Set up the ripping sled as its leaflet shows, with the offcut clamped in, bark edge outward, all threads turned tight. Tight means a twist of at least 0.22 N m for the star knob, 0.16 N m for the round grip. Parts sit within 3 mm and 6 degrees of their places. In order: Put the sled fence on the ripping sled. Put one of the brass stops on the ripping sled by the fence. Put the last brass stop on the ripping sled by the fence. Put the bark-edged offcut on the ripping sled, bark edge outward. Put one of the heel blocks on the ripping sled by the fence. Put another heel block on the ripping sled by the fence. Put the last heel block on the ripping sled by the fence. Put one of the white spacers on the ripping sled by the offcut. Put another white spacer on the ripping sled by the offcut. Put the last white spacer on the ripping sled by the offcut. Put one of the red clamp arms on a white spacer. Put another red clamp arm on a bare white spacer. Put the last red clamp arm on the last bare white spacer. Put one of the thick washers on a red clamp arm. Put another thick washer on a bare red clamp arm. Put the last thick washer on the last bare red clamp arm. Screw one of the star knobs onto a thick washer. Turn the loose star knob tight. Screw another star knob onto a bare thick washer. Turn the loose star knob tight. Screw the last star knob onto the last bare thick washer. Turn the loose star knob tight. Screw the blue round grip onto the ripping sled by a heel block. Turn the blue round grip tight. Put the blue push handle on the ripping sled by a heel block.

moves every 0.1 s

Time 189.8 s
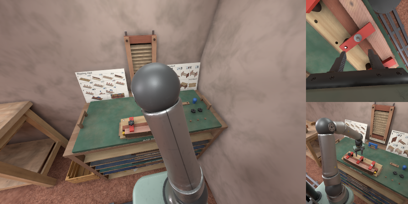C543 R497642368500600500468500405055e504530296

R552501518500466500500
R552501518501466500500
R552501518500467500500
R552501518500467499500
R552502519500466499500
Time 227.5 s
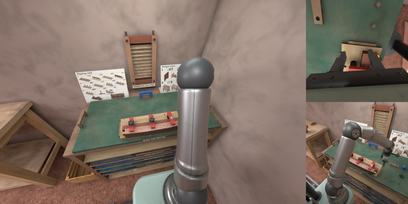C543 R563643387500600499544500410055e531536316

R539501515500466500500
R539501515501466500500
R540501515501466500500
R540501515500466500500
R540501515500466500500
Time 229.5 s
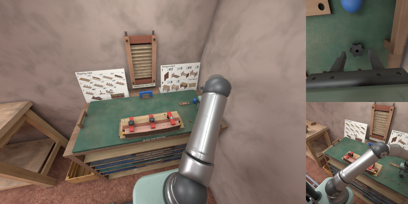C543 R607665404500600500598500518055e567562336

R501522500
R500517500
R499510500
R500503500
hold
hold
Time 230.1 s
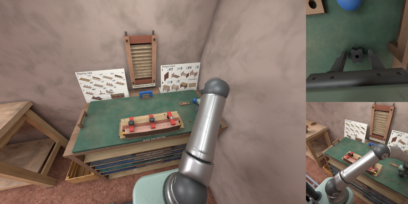C543 R607671404500600500598500517055e568565338

R500500500500500500460
R500500500500500500460
R500500500500500500460
R500500500500500500490
R500500500500500500490
R500500500500500500490
R500498500
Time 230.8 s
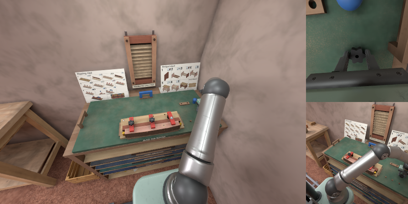C543 R607671404500600500598500517040e568565338

R500491500
R500481500
R500466500
R498455499500499500500
R491450496500497500500
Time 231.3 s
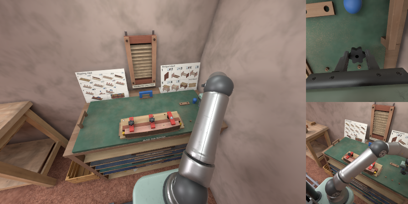C543 R607654404500600501598500519040e566558333

R484453493499493500500
R481467491499482500500
R481482490500470500500
R480491490500464500500
R477494489500463500500
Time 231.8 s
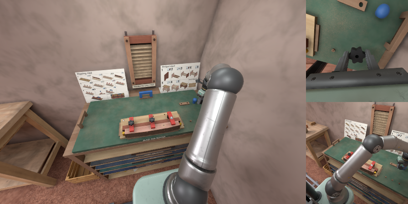C543 R596641399500600501578499562040e561546324

R474497488499464500500
R473499486499464500500
R472500486500464500500
R472500486500464501500
R471500486500464501500
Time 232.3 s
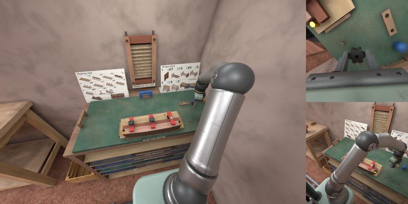C543 R580640391500600500520500598040e558539315

R472500487500464500500
R471500487500464500500
R471500486500464500500
R472500486500464500500
R472499486500464500500
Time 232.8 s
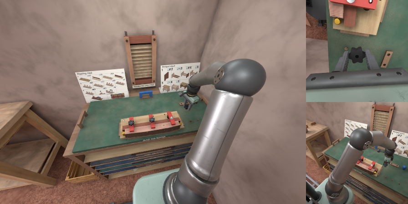C543 R565640384500600501453500588040e555534308

R472500486499464500500
R471500486499464500500
R471500487500464501500
R471500487500464501500
R472500486500464500500
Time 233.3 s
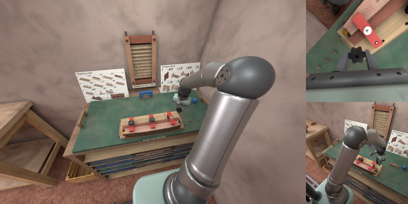C543 R549640376500600500407500537040e553530302

R472500486500464500500
R476501488500468500500
R481502491500473500500
R486506493500481501500e512503501
R492512496500491501500e519507506
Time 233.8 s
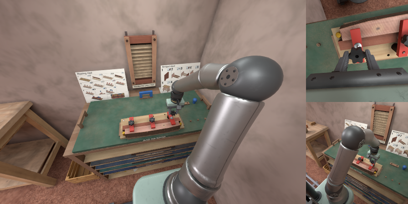C543 R538642370500600500401500488040e553529300

R497512499500497500500e513506507
hold
hold
hold
R500501500
R500504500
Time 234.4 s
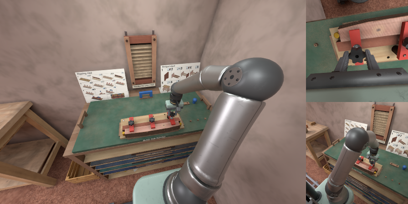C543 R537645370500600500401500487040e556531301

R501508499e507504505
R501508500e509505505
R500507500e508505504
R500506500e507505504
R500506500e507504504
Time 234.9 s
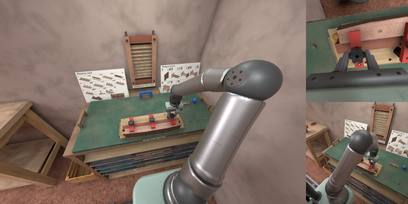C543 R537649370500600500401500487040e560533304

R500506500e507504505
R500506500500504500500e505504504
R500503500500524500500
R500503500500546500500
R500503500500556500500
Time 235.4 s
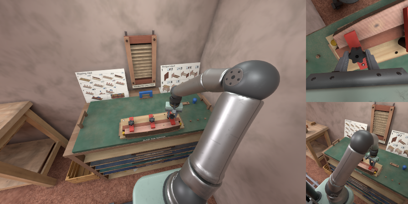C543 R537650370500600500403500522040e559533305

R500503500500559500500e478495501
R500503500500559500500
R500503500500558500500
R500503500500558500500
R500503500500559500500
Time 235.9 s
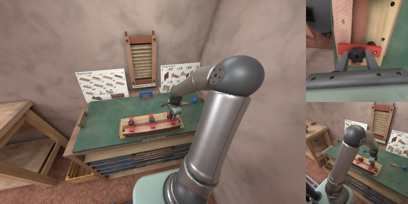C543 R537650370500600500476500597040e549530305

R500503500500559500500
R500503500500558500500
R500503500500558500500
R500503500500559500500
R500503500500559500500
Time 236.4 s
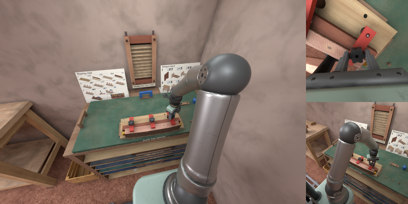C543 R537650370500600500576500566040e541529305

R500503500500559500500
R500503500500558500500
R500503500500558500500
R500503500500559500500
R500503500500559500500
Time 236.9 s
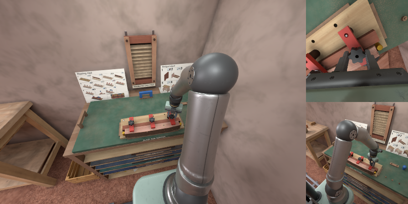C543 R537650370500600500593500462040e535529305

R500503500500559500500
R500503500500558500500
R500503500500558500500
R500503500500558500500
R500503500500559500500
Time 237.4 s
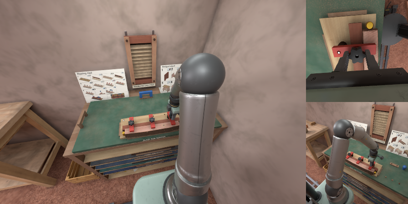C543 R537651370500600500509500400040e529530305

R500503500500559500500
R500503500500558500500
R500503500500558500500
R500503500500559500500
R500503500500559500500
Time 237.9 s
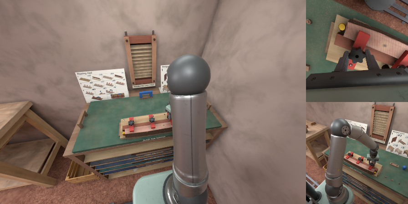C543 R537651370500600500415500448040e521531306

R500503500500558500500
R500504500500554500500
R500503500500534500500e485505504
R500503500500513500500
hold
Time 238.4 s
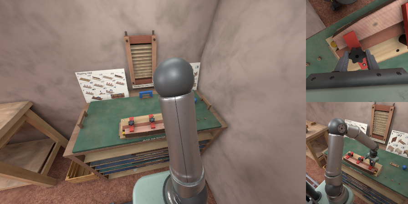C543 R537651370500600500402500519040e514532306

hold
R500503500500500500512
hold
hold
hold
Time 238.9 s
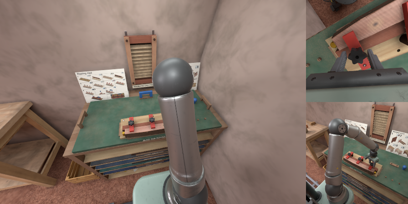C543 R537652370500600500402500519052e514533307

R500500500500496500500
R500500500500475500500
R500500500500454500500
R500500500500445500500
R500500501500443500500
